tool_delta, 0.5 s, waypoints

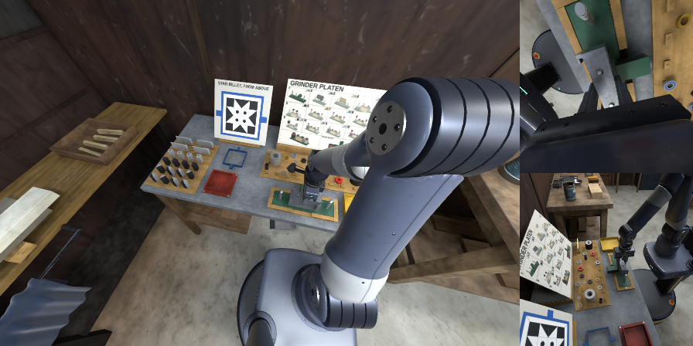R 185 625 333, 0 100 0, 22 0 98, 32. Base. Camera 703, 0 81 59, 100 0 0

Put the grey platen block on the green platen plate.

R499500513499500500515 B500500500
